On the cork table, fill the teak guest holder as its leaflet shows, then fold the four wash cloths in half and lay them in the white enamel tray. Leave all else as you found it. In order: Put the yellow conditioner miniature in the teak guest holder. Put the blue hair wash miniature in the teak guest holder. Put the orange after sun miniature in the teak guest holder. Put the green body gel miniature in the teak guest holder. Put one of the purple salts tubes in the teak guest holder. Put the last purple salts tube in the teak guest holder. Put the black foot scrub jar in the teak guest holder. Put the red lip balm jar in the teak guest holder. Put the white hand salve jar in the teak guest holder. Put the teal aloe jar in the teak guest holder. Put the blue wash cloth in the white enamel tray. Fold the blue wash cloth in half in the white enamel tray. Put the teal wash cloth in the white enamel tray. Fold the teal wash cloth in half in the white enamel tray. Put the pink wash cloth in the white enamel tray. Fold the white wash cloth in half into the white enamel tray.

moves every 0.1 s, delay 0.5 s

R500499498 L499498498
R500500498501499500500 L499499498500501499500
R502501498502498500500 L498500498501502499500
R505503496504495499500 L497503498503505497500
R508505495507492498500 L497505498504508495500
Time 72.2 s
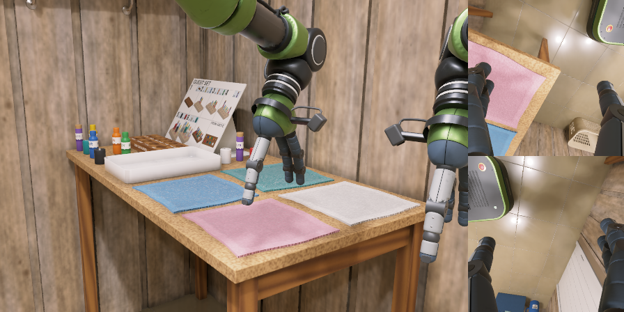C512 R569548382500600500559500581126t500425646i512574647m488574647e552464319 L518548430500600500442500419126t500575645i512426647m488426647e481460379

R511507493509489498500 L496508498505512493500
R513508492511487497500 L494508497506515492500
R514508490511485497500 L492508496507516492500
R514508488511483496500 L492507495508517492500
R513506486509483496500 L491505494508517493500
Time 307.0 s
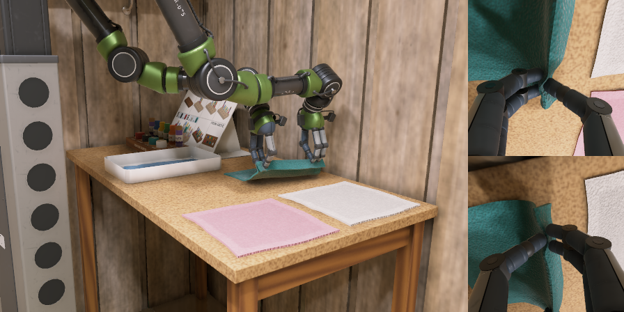C512 R558569574509599494550490414000t500492643i512509645m488510645e485509521 L521569552508600496549492413000t500505640i512489645m488489645e422502574

R499473500e502473501 L499474500e502473500
R499475500e502474501 L499475500e502473500
R499475500e501474501 L499475500e502474500
R498475500e501474501 L498475500e502474500
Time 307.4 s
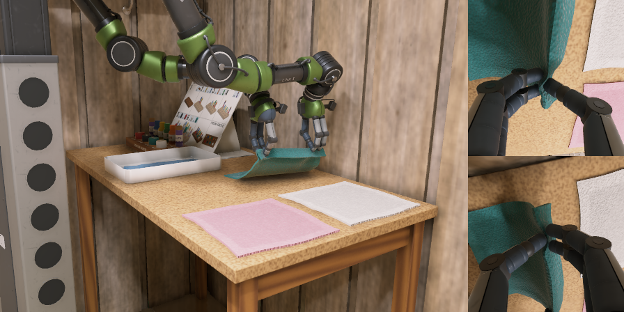C512 R558559574510599494550490414000t500492643i512509645m488510645e485501521 L521559552509600496549492413000t500505640i512489645m488489645e421494574

R498476500e501474501 L498476500e502473500
R498482500e502475501 L498482500e503474500
R499490500 L498490500
hold
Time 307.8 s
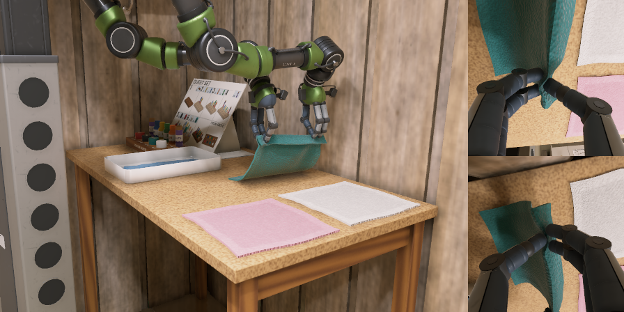C512 R558550574509599494550490414000t500492643i512509645m488510645e485492521 L521550552508600496549492413000t500505640i512489645m488489645e421485574

hold
hold
hold
hold
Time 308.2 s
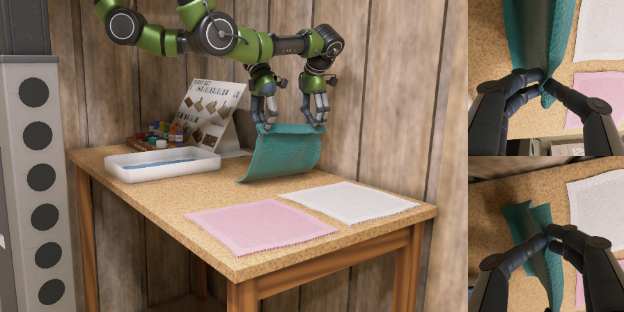C512 R558542574509599494550490414000t500492643i512509645m488510645e485483521 L521542552508600496549492413000t500505640i512489645m488489645e422476574

hold
R495497502 L496496502
R492494506 L492494505500499500500
R485489512499499500500 L486489511
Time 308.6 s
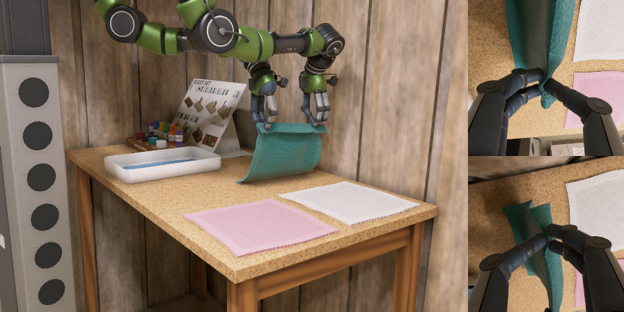C512 R558542574509599494550490414000t500492643i512509645m488510645e485481521 L521542552508600496549492413000t500505640i512489645m488489645e422475574

R479484518 L479485516500499501500
R471480523499498500500 L473480521499498501500
R466478526 L468479522499498501500
R462479525500498501500 L464480522500498501500
R459481522 L461481519500498502500
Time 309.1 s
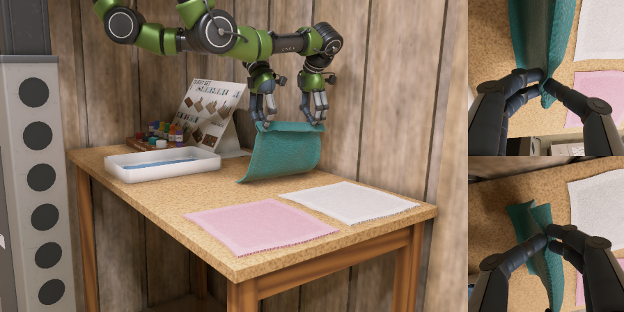C512 R557541575509599494550490414000t500492643i512509645m488510645e484482521 L520541553508600496550493414000t500505640i512489645m488489645e421475575

R457484518500498502500 L459483516501497502500
R454487515501498502500 L457486512501497503500
R453489512501497503500 L455489509501497503500
R451491509501497503500 L453491506501498503500
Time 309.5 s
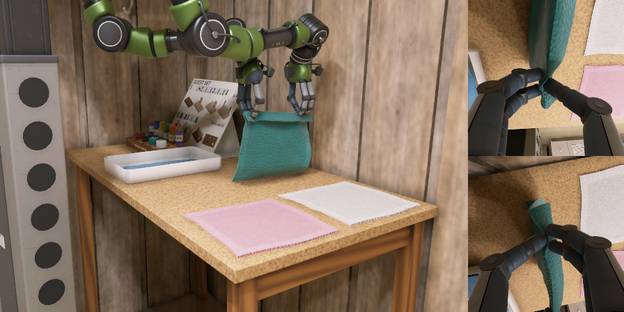C512 R547534583510599493551489415000t500492643i512509645m488510645e480483523 L510534560508600495552492415000t500505640i512489645m488489645e411481577

R451492505501497503500 L452493503501498503500
R450494502501498503500 L451494499501498503500
R450495497501498503500 L452495495501498503500
R450496493501499502500 L452496491502499502500
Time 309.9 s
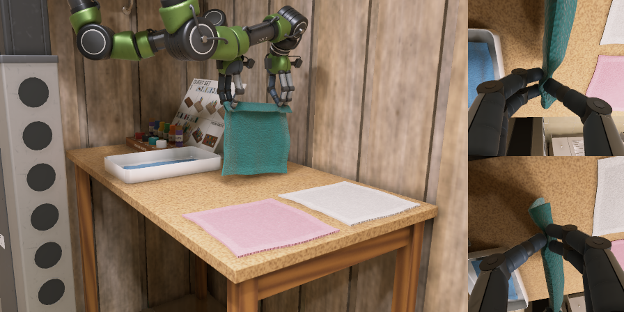C512 R533530589508599493553490416000t500492643i512509645m488510645e473486523 L498529565506600496554494416000t500505640i512489645m488489645e399487579

R452497488502500502500 L452497487
R453498485 L452498484502500502500
R453499482502500501500 L453499481
R455500481 L455500480
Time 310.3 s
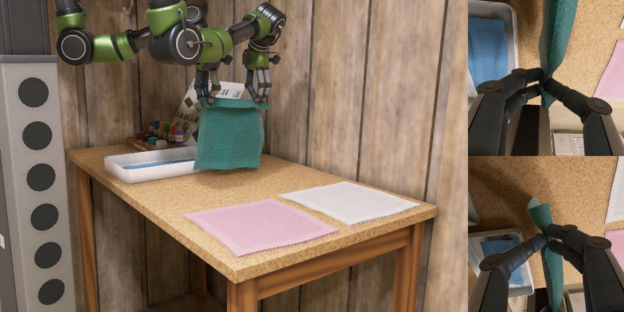C512 R514527591505600495557493418000t500492643i512508645m488510645e464489519 L478526566502600498557497418000t500505640i512489645m488489645e385490578

R461500482501500501500 L461500482501500501500
R468500485 L468499485
R478499490501500501500 L478499490
R485500493 L486500493500500501500
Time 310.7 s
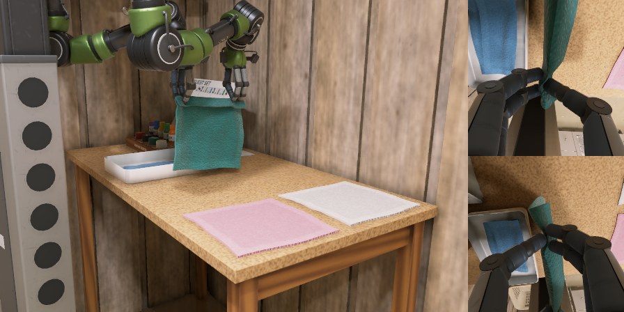C512 R497526586503600497557496418000t500492643i512508645m488510645e454491510 L462525561501600500558499418000t500505640i512489645m488489645e369492577

L493500496
R497500498 L497500498
hold
hold
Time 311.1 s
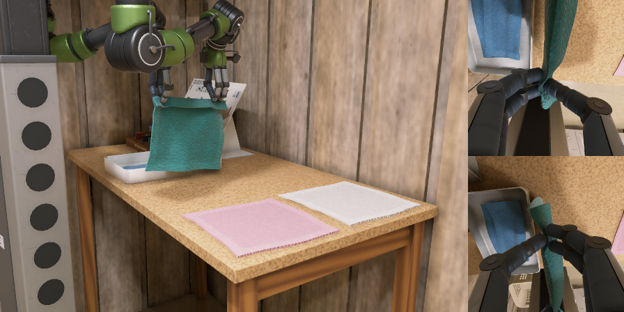C512 R483526580502600498557497418000t500492643i512508645m488510645e445492499 L448525555500600501558501418000t500505640i512489645m488489645e357492579

hold
hold
hold
hold
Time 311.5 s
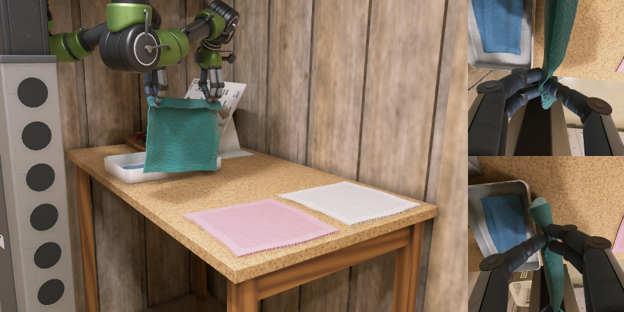C512 R481526579502600499557498418000t500492643i512508645m488510645e443492496 L446525554499600501558502418000t500505640i512489645m488489645e354491579

hold
hold
hold
hold
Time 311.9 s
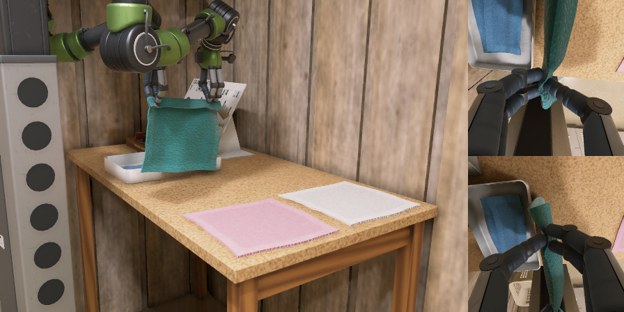C512 R481526579502600499557498418000t500492643i512508645m488510645e443492496 L446526554499600501558502418000t500505640i512489645m488489645e354491579

R498497501 L498498501500500499500
R497495503 L497497503501500499500
R494490506501500499500 L494496506501500498500
R492486508502500498500 L492495509502500497500
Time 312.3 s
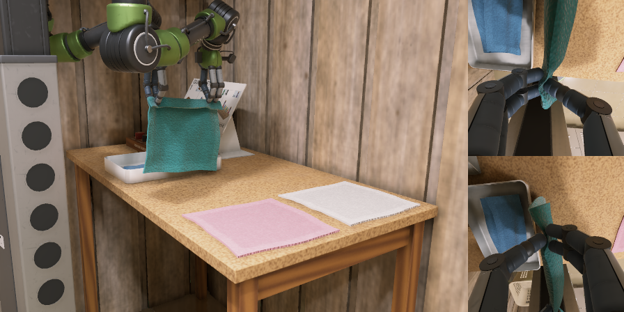C512 R481526579502600499557498418000t500492643i512508645m488510645e443492496 L446526554499600501558502418000t500505640i512489645m488489645e354491579

R489482512502500497500 L489494513502500497500
R487481515502499497500 L487493516503500496500
R485486519502499498500 L485496519
R484493521 L484499521
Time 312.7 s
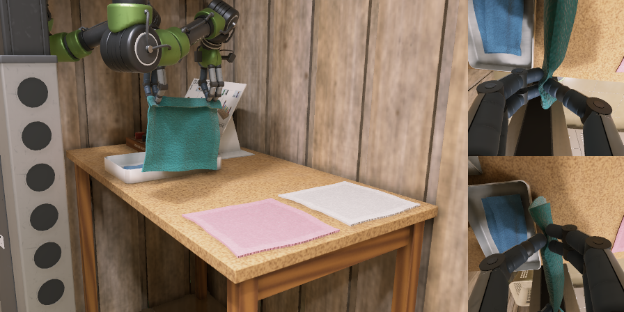C512 R481525579502600499557498418000t500492643i512508645m488510645e443492496 L446525554499600501558501418000t500505640i512489645m488489645e353491579

R483499523 L484502523
R483503523 L483504523
R484507523 L484507523
R485510521 L484510522
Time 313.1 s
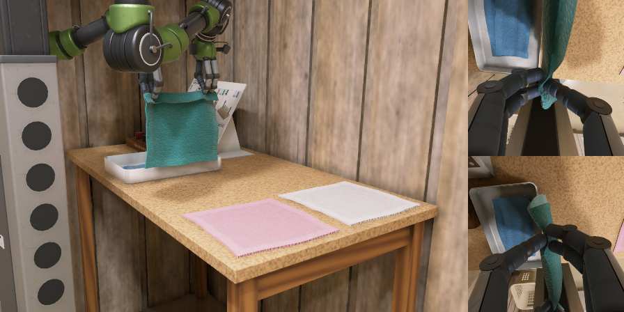C512 R477519584505600501558498418000t500492643i512508645m488510645e445492497 L442523559504600504558501418000t500505640i512489645m488489645e348490579

R485512521 L485513521
R485513521 L485514520
R484512521 L485513520500499500500
R484511521501499500500 L485511520
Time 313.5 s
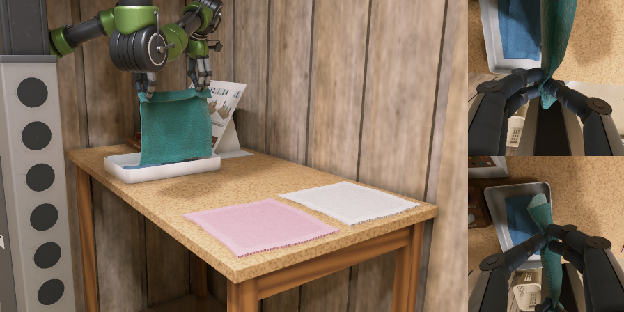C512 R471518591505600502558498418000t500492643i512508645m488509645e447492501 L437524567504600504558501418000t500505640i512489645m488489645e341488577

R484511521 L485511520
R485512521 L485512520501499500500
R486513521 L486514520
R486515520 L486515519
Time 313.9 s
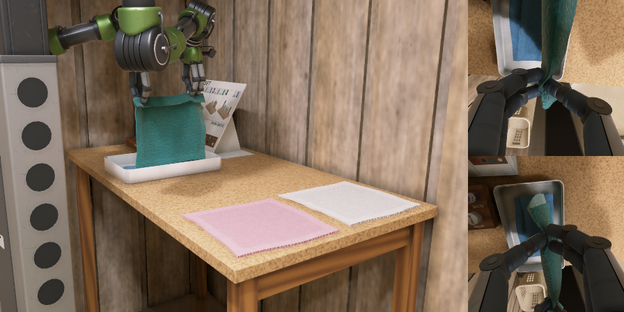C512 R465523600505600501558498418000t500492643i512508645m488509645e448492505 L431528576504600504558501418000t500505640i512489645m488489645e335486572

R486517518 L487517518
R487518517500499500500 L488519517
R489520515 L489521515
R490522514 L490523514
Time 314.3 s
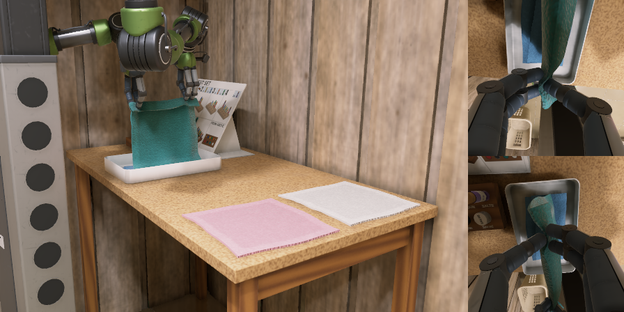C512 R460527607506600502559498419000t500492643i512508645m488509645e449492510 L426532582504600504558501419000t500505640i512489645m488489645e332485565

R492525510501501500500 L491524511
R494525508 L493525509
R496523505 L495523506500501500500
R497519503500501500500 L496519504
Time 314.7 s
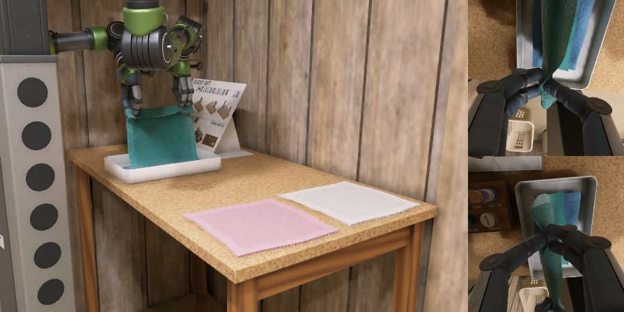C512 R455534615506600502559498419000t500492643i512508645m488509645e449491515 L421539590505600505559501419000t500505640i512489645m488489645e333484558

R498513501 L498513502
R499508500 L499508501
L499504500
R499501499
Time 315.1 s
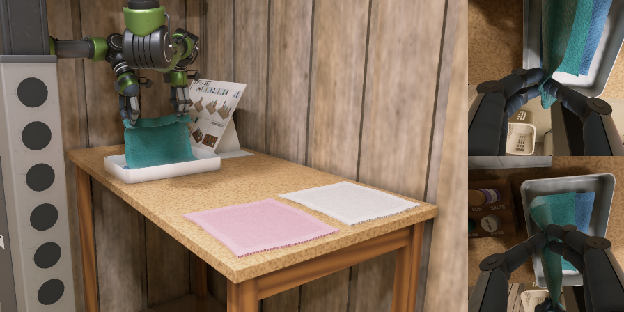C512 R452543619506600502559498419000t500492643i512508645m488509645e449491518 L418548594504600505559501419000t500505640i512489645m488489645e336484554

hold
hold
hold
hold
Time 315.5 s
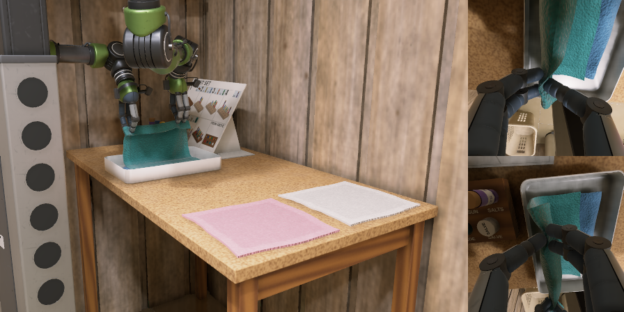C512 R451548620506600501558498418000t500492643i512508645m488509645e449490519 L417553595504600504558501419000t500505640i512489645m488489645e337484554

R501499498 L501500499
L501500498
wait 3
R499501499 L499501499
R499503500 L499503500
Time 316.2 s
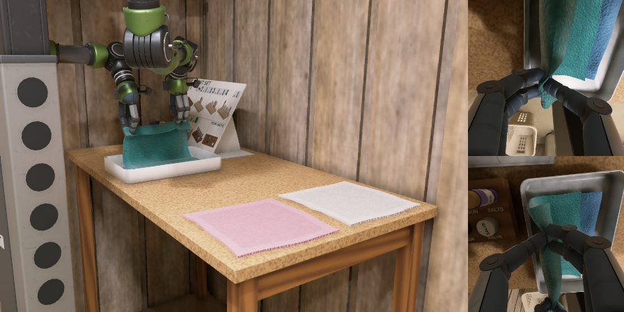C512 R451548620506600502558498418000t500492643i512508645m488509645e449490519 L417553595504600504558501419000t500505640i512489645m488489645e337484554

R499507500501500500500 L499508500
R500511500 L500511500501500500500
R500515499 L500515499
R501516499 L501516499
R502517497 L501517497
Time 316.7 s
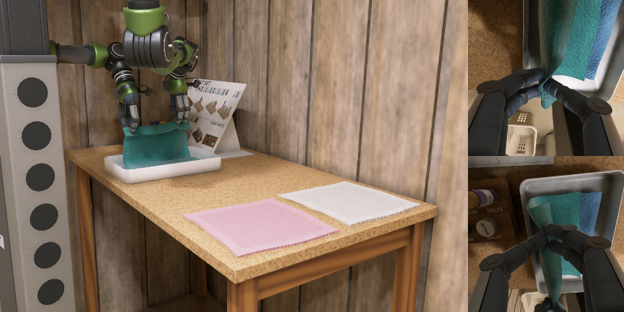C512 R452549619506600502558498418000t500492643i512508645m488509645e449490518 L417554595504600504558501419000t500505640i512489645m488489645e337484554

R504517496 L503516496500501501500
R505517493500501500500 L503514494
R505516492 L504513493499501501500
R506515490500502501500 L505511492499502501500
